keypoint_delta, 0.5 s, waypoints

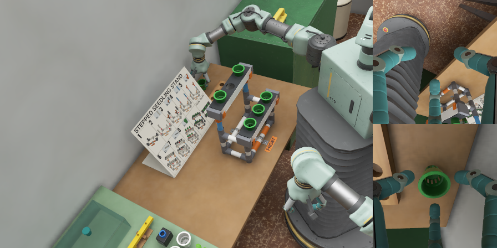R -177 1265 1369, -9 99 6, -56 -9 82, 64, tips 0 -41 146, 34 20 146, -34 20 146. L 152 1058 524, -2 100 6, -84 2 -55, 62, tips 0 39 146, 34 -19 146, -34 -20 146. Base. Camera 1329, -15 75 64, 98 20 0

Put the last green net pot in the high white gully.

R500519500502500495497499503t500499501i501501501m499501500 L500500500504500503496500498t500499500i500500500m501500500 B500500500
